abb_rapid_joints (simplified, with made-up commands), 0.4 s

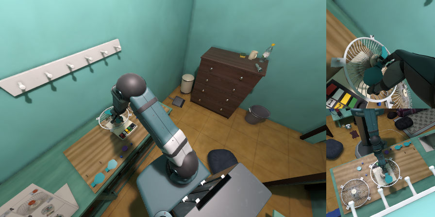R joints -15 42 106 -6 -6, 628 162 943, 4 -6 -100, 94 34 2, 55, tips 15 -1 125, 15 92 126, 7 45 63. Torso joints 718. Base. Camera 5 132 1666, 54 -35 -77, -54 -84 0
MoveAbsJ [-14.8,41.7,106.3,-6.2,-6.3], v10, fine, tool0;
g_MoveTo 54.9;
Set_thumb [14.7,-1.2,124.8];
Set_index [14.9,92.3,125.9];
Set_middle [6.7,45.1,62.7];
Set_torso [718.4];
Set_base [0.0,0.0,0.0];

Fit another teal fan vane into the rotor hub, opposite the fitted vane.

MoveAbsJ [-14.8,40.6,106.8,-5.6,-6.4], v20, fine, tool0;
g_MoveTo 58.6;
Set_thumb [14.8,-4.0,124.9];
Set_index [14.9,95.9,126.0];
Set_middle [6.7,44.6,63.3];
